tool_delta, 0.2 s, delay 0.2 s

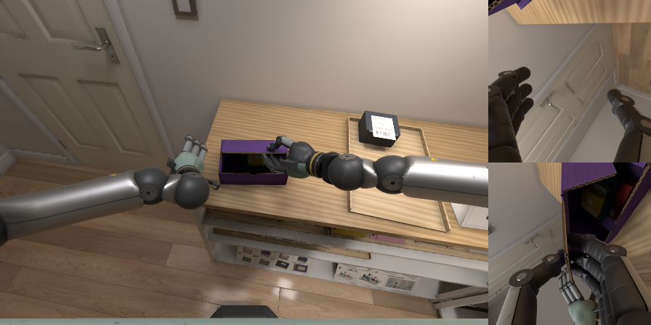R 79 522 431, -58 50 64, 1 79 -61, 0, tips 0 -10 144, 23 5 146, 0 5 145, -23 5 147. L -179 554 432, -30 55 78, -58 55 -60, 100, tips 0 60 145, 23 -57 147, 0 -57 147, -23 -57 147. Base. Head 0 53. Camera 1508, 0 80 60, 100 0 0

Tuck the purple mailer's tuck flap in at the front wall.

R500500500500500500500t500521488i500489495m500491495r500486493 L476451520483500461501t500500500i500500500m500500500r500501500 B500500500 E501500
